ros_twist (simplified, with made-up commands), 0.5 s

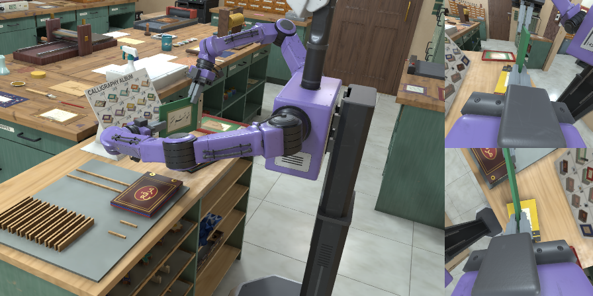R 488 -79 1070, 15 40 -90, 94 -35 0, 9. L 541 68 1008, -34 -94 0, -94 34 0, 5. Base. Camera -96 1331 1614, 27 -86 -44, -94 -34 8

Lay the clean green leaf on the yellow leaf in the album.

right_twist: {linear: {x: 0.000, y: -0.001, z: 0.003}, angular: {x: -0.01, y: 0.00, z: 0.00}}
right_gripper: {position: 0.036}
left_twist: {linear: {x: 0.000, y: 0.000, z: 0.000}, angular: {x: 0.00, y: 0.00, z: 0.00}}
left_gripper: {position: 0.000}
cmd_vel: {linear: {x: 0.000, y: 0.000}, angular: {z: 0.000}}
